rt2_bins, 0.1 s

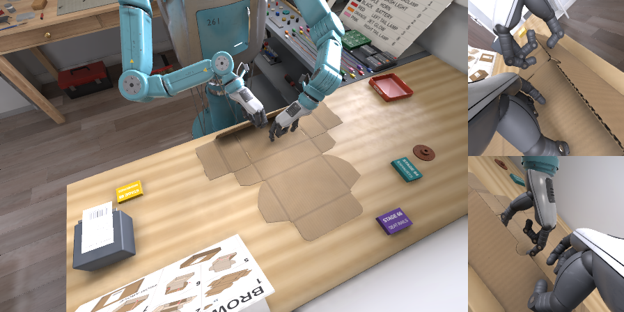R 486 -37 793, 17 5 -98, 95 27 18, 17, tips 17 24 105, 17 69 107, 6 44 74. L 538 51 756, 1 1 -100, -9 100 0, 47, tips 14 -5 123, 14 -92 123, 6 -44 74. Base. Camera 927 -276 1369, -51 18 -84, 39 92 -4

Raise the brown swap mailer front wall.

0 130 127 126 127 128 125 214 128 128 128 128 128 128 128 128 128 128 128 128 128 128 128 135 128 128 129 128 128 128 128 128 128 128 128 128
